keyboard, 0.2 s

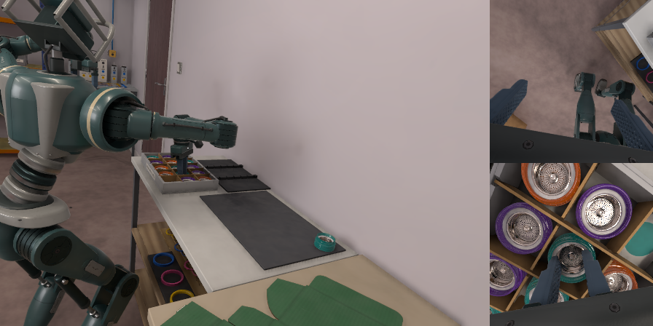R -192 460 1222, 10 99 -3, -26 0 -97, 29. L -670 198 1381, 0 100 0, 90 0 -43, 110. Base. Camera 499, 4 30 95, 99 -15 0

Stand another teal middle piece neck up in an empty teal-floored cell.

R> x5
